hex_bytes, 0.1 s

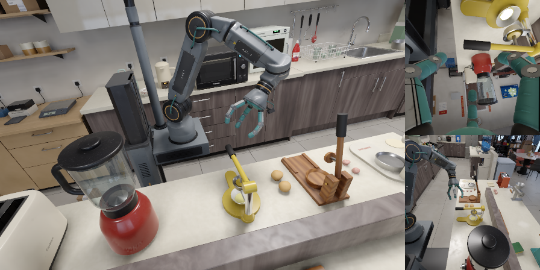R 99 384 626, -59 74 -31, -6 -43 -90, 96, tips 0 -56 146, 48 28 147, -49 28 146. Camera 617, -6 54 84, 99 10 0

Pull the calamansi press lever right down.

done
